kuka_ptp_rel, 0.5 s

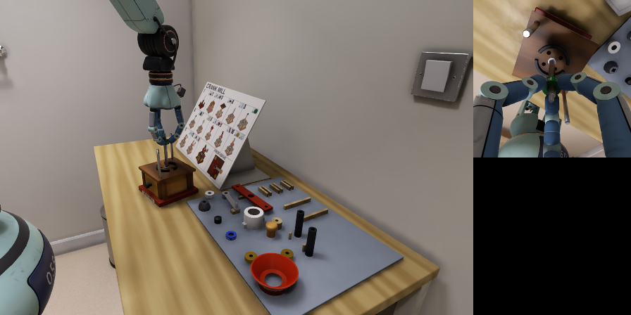R joints -33 25 110 -3 42 116, 382 255 169, -1 0 -100, 17 -99 0, 16, tips 0 -17 146, 14 8 146, -14 8 146. Torso joints 317. Base. Camera 210 -494 428, 43 81 -39, 89 -46 3

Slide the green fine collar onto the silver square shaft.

PTP_REL {A1 0.28, A2 6.08, A3 1.11, A4 -0.51, A5 -7.20, A6 0.38}
GRIP(1.4)
SET_index({index_x 0.9, index_y -0.8, index_z 0.4})
